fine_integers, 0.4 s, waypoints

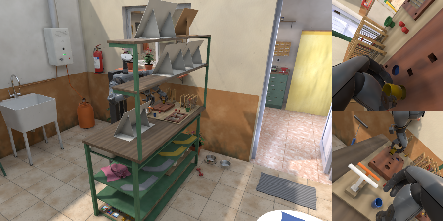R 510 -154 1071, 0 0 -100, -10 100 0, 42, tips 17 17 124, 26 76 125, 6 76 124, -13 41 67. L 437 239 991, -11 32 -94, -95 -31 0, 24, tips 17 -28 123, 25 -68 125, 6 -68 124, -13 -42 57. Base. Camera 1816 -1953 1857, -49 80 -36, 85 52 0
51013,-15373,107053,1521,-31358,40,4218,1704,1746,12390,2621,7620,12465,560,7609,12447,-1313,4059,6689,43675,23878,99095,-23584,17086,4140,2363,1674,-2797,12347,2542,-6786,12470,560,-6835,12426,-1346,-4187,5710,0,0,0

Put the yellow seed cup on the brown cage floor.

53175,-9652,97847,8868,-30221,135,4234,1711,1724,12392,2614,7606,12427,560,7574,12456,-1305,4076,6702,43683,23903,99090,-23588,17103,4139,922,1789,-4188,11976,2447,-6037,12302,560,-6141,12199,-1329,-4151,5728,1,0,-2
